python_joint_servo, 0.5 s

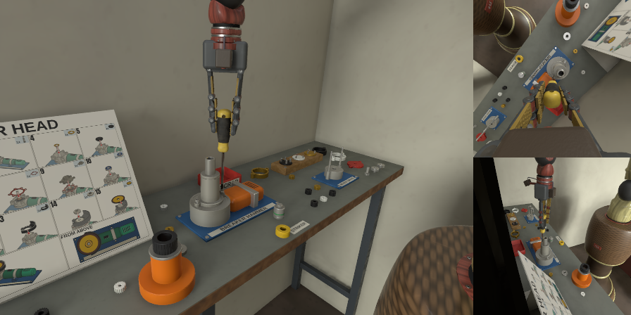R joints 15 9 28 88 0 55 -134, 583 -146 239, 0 0 -100, 88 48 1, 31. Torso joints 264. Camera 212 401 411, 49 -80 -36, -85 -53 3
arm.servo_j([0.262, 0.157, 0.480, 1.538, 0.006, 0.957, -2.337])
arm.gripper.move(0.031)
torso.move(0.264)

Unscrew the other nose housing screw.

arm.servo_j([0.256, 0.168, 0.475, 1.527, 0.003, 0.968, -1.114])
arm.gripper.move(0.022)
